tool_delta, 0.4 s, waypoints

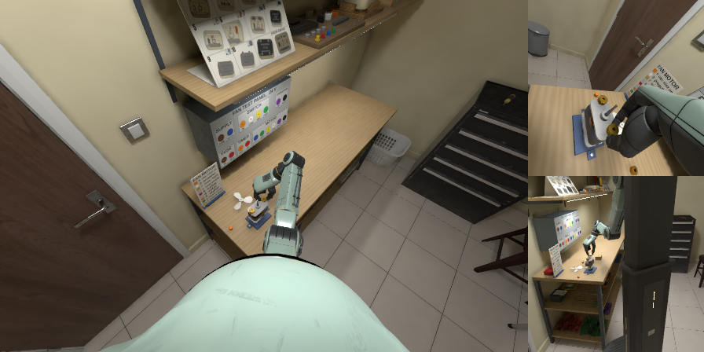R -1 833 514, 0 100 0, -100 0 -8, 8, tips 19 37 148, 21 75 150, 8 55 76, -14 51 67. Base. Head 5 52. Camera 978, 0 79 62, 100 0 0

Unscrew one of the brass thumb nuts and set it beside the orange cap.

R503520441500501515492t503513496i502486495m500499501r500500500 B500500500 E501500
